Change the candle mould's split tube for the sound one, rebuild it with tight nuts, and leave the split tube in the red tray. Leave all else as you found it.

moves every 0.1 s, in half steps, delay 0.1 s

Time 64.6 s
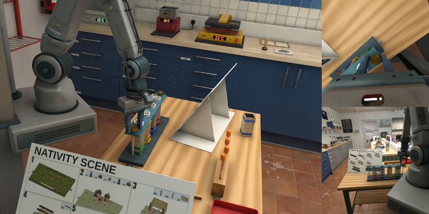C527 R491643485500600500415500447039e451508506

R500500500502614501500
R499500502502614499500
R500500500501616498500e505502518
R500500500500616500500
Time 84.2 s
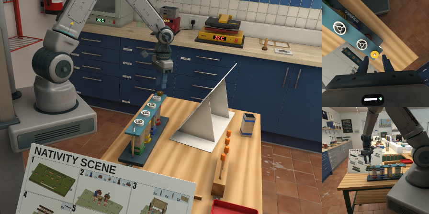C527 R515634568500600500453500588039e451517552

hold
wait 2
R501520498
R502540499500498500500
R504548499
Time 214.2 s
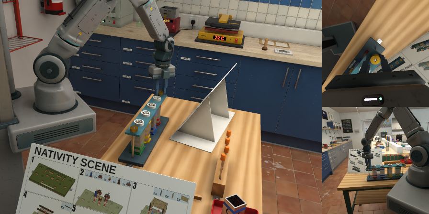C527 R515643568500600500593500538029e472521524

R499500498500614500500
R499500498500614500500
R499500498500616500500
R499500498500616500500
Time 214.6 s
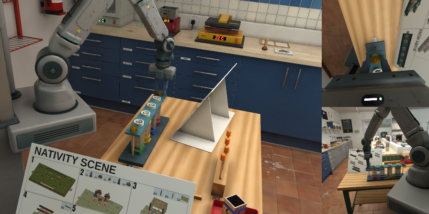C527 R515643568500600500589500455029e468519531

R499500498500616500500
R499500498500616500500
R499500498500614500500
R498500499500614500500
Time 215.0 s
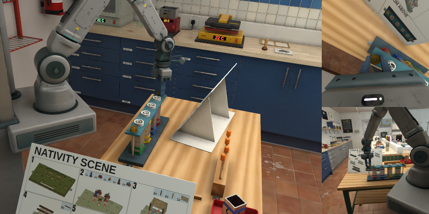C527 R515643567500600500515500401029e463519540

R498500499502616501500
R498500499502616501500
R498500499500616500500
R498500499500614500500
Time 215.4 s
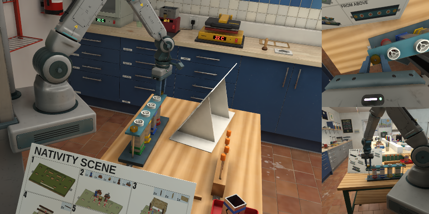C527 R515643567500600500444500417029e460519545

R498500499502614501500
R498500501502616501500
R498500501500616500500
R499500502500614500500
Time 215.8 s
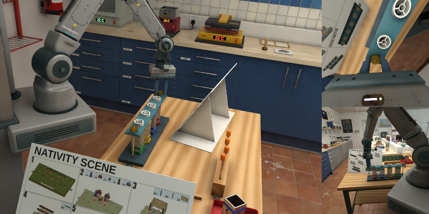C527 R515643567500600500400500498029e455521554

R499500502500614500500
R499502502500616500500
R500502500502616501500e486512529
R500502500502616501500
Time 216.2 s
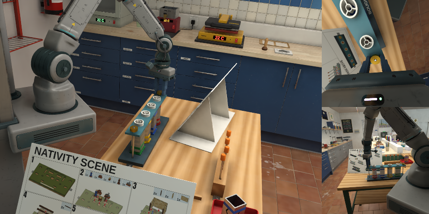C527 R515643567500600500433500574029e452523562

R500502500502608501500
R500502500500568500500
hold
R500500500500504500500
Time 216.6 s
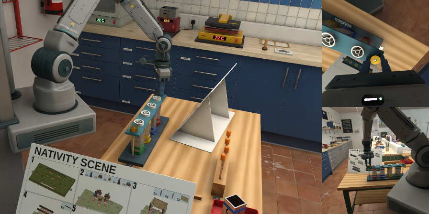C527 R515643567500600500478500598029e449525566

hold
hold
R500500500500498500510
hold
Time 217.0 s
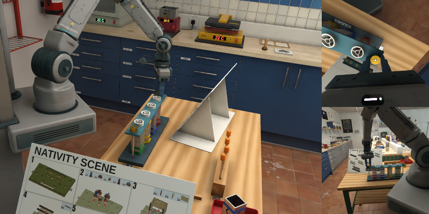C527 R515643567500600500478500598034e449525566

hold
hold
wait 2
R500500500500494500500
R500500500500454500500
